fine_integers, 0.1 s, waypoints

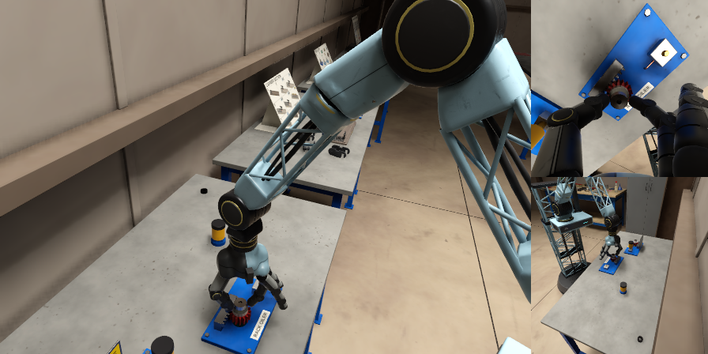R 646 101 82, 0 0 -100, -45 -89 0, 32, tips 0 -29 176, 30 107 171, 0 26 178, -30 97 176. Base. Camera 188 527 773, 60 -63 -49, -70 -71 6
64638,10113,8190,30527,-7273,52,3196,0,-2913,17619,3034,10746,17068,0,2614,17773,-3034,9676,17594,0,0,0

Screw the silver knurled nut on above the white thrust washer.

64722,10057,8175,31389,-83,61,3406,0,-2997,17610,3034,11346,16668,0,2706,17769,-3034,10576,17094,-73,1,-4
